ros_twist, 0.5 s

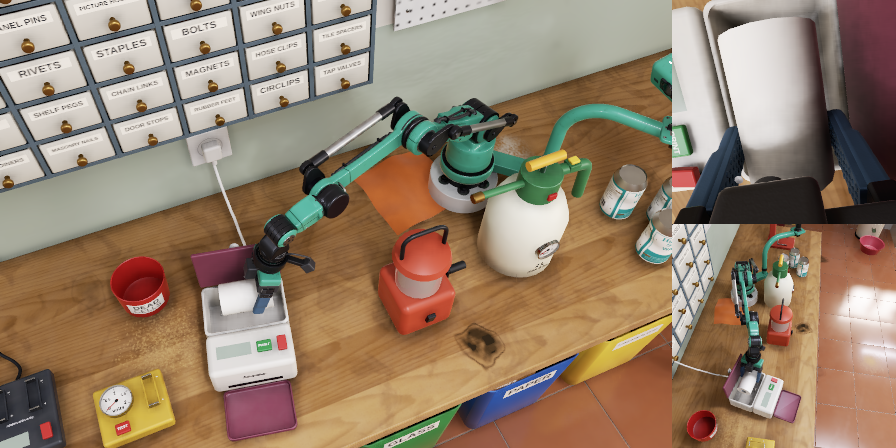R 458 -260 109, 17 -25 -95, -83 -56 0, 55. Camera 954 99 1123, -55 -23 -81, -38 93 -1

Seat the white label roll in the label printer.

twist: {linear: {x: -0.002, y: -0.002, z: -0.118}, angular: {x: 0.00, y: 0.00, z: 0.00}}
gripper: {position: 0.047}
